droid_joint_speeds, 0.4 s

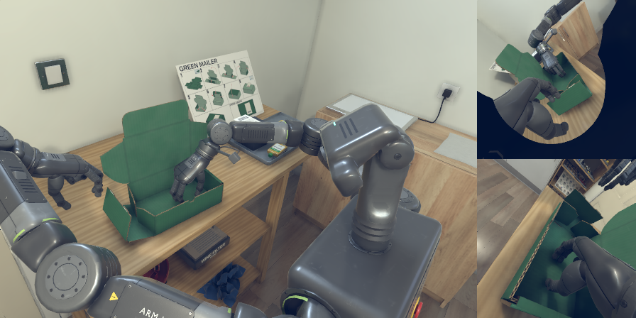R joints 101 32 -89 84 109 -59 -34, 559 -44 878, 4 1 -100, 16 99 1, 42, tips 15 18 125, 23 75 125, 6 75 125, -10 41 67, -21 39 60. L joints 104 27 -57 33 109 -110 -78, 608 243 1015, -2 -14 -99, 13 98 -14, 52, tips 15 -13 124, 24 -80 125, 6 -80 125, -10 -41 66, -21 -39 59. Torso joints 181. Base. Camera 10 451 1531, 50 -66 -56, -75 -65 9

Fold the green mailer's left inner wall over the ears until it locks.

[0.00, 0.00, 0.00, 0.00, 0.00, 0.00, 0.00, 0.57, 0.000, 0.000, 0.000, 0.000, 0.000, 0.000, 0.000, 0.000, 0.000, 0.000, 0.000, 0.000, 0.000, 0.000, 0.000, -0.29, 0.15, 0.27, 0.12, 0.26, 0.19, 0.07, 0.46, 0.000, 0.000, 0.000, 0.000, 0.000, 0.000, 0.000, 0.000, 0.000, 0.000, 0.000, 0.000, 0.000, 0.000, 0.000, 0.000, 0.000, 0.000, 0.000]
